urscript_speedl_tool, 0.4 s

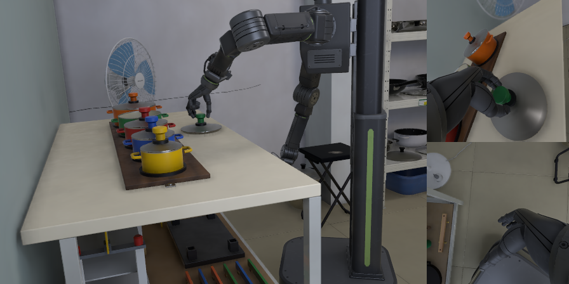R 249 736 1943, -43 64 -64, 7 73 68, 81, tips 13 -10 103, 18 89 104, 3 90 105, -11 90 102, -24 88 86. L -61 270 1531, 2 100 -1, 89 -2 -46, 42, tips 12 -12 104, 20 -66 105, 5 -67 106, -8 -34 55, -18 -34 49. Base. Camera 1177, -1 24 97, 100 6 0

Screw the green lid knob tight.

speedl(in_tool([0.000, 0.000, 0.000, 0.00, 0.00, 0.00]), a=5) # right
rq_move(0) # right
set_thumb([0.000, 0.000, 0.000]) # right
set_index([0.000, 0.000, 0.000]) # right
set_middle([0.000, 0.000, 0.000]) # right
set_ring([0.000, 0.000, 0.000]) # right
set_little([0.000, 0.000, 0.000]) # right
speedl(in_tool([-0.001, 0.001, -0.001, -0.01, 0.01, -1.17]), a=5) # left
rq_move(159) # left
set_thumb([0.000, -0.015, 0.000]) # left
set_index([0.000, 0.016, 0.000]) # left
set_middle([0.000, 0.020, 0.000]) # left
set_ring([0.000, 0.000, 0.000]) # left
set_little([0.003, 0.003, 0.003]) # left
set_base([0.000, 0.000, 0.000])
